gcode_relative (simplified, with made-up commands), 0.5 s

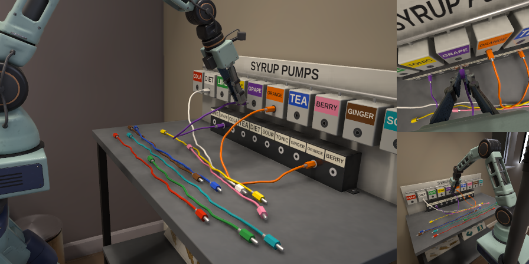R 668 -7 1044, 50 0 -86, -1 -100 0, 14. Base. Camera 47 -869 1221, 47 84 -27, 88 -48 2

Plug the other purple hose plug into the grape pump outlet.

G91 G1 X5.4 Y-0.4 Z-3.2 A0.0 B0.0 C0.0 S0.1
